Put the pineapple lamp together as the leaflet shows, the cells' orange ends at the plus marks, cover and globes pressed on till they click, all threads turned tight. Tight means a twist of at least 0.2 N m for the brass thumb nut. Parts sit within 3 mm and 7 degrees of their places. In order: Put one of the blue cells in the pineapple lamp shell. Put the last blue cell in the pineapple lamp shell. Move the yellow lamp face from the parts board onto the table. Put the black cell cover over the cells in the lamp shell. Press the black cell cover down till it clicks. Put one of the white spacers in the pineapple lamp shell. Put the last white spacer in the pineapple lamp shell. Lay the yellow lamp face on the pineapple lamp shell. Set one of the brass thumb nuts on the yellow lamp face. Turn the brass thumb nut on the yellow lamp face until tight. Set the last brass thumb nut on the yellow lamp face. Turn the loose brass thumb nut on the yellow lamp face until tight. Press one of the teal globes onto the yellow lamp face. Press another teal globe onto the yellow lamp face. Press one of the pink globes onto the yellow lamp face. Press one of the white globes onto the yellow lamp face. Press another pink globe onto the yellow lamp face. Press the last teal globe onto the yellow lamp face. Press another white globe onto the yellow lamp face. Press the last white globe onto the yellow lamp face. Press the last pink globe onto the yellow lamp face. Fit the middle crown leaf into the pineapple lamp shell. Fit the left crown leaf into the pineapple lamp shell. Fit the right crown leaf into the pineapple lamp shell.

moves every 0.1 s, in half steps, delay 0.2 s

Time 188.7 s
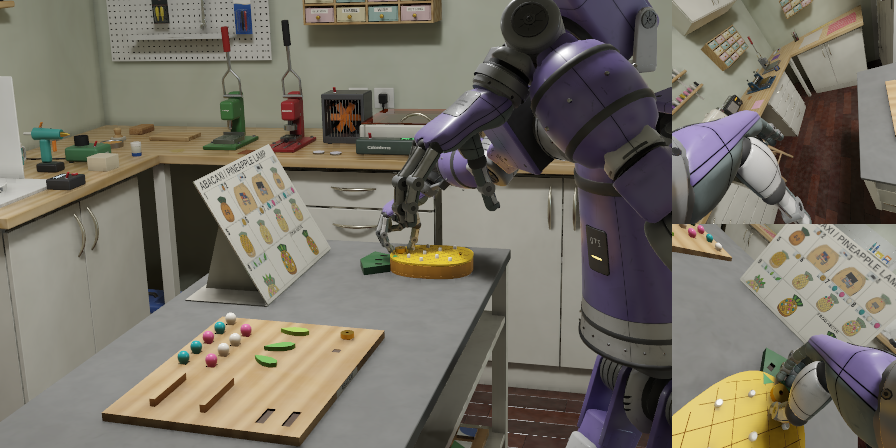C515 R529662805501600500400501504029t515524624i524569625m506569625r490540566e576598740 L528570531500600500593500537096t515512623i521394624m504394625r487393622e593573505

Rt500499500
Rt500510497i499496498m500496498r500500499
Rt502522493i498491497m500492496r500500497
R500504500500524500500i498491497m500492496
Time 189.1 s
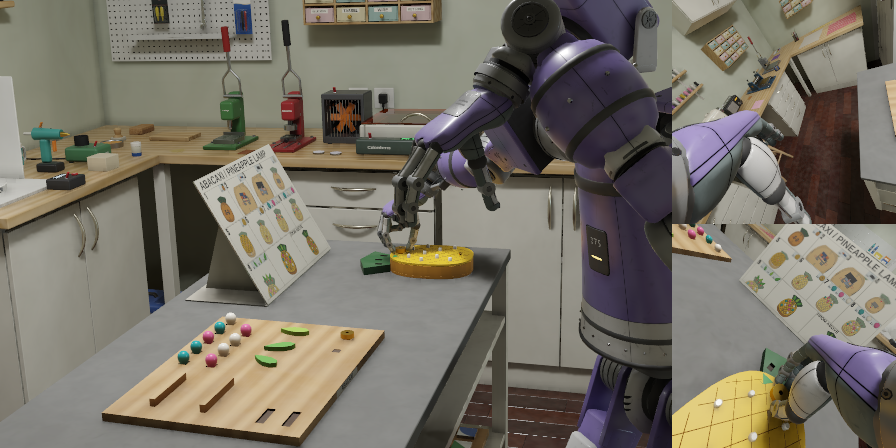C515 R529662805500600500400500504021t515527624i524563625m506563625r490540566e575597740 L528570531500600500593500537096t515512623i521394624m504394625r487393622e593573505

R500506500500556500500t502523493i498490497m499491496r500500497
R501508498500580500500t502525491i498489496m499490495r500500497
R501510498500588500500t503528489i498487495m499488494r500500497
R501510498500588500500t503530487i498485494m500486493r500500497
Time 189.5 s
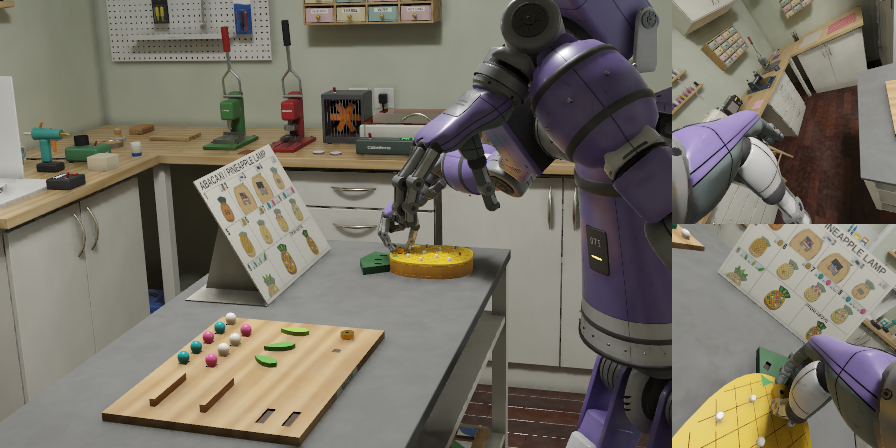C515 R529662805500600500404500528017t515530624i523561625m506562624r490540562e583604737 L528570531500600500593500537096t515512623i521394624m504394625r487393622e593573505

R500510500500586500500t503531487r500501497
R500510500500586500500t503530487
R501510498500586500500i498487495m499486494r500501498
R501510498500588500500t504529488
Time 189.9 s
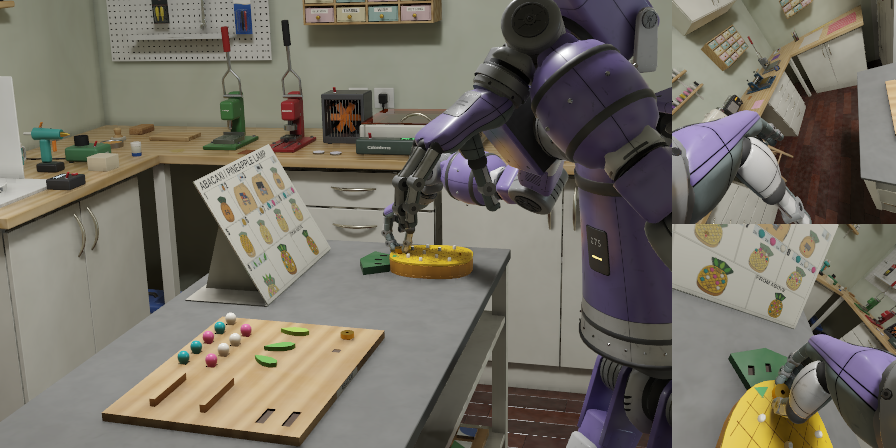C515 R529663805500600500437500578016t515530623i523560624m507562624r490541558e594612731 L528570531500600500593500537096t515512623i521394624m504394625r487393622e593573505

R500508500500588500500t504527489i498488496r500501499
R500510500498588499500m498486494
R501510498498588499500t504526490i498489496r499501499
R501510498498588499500t504525490m499487495
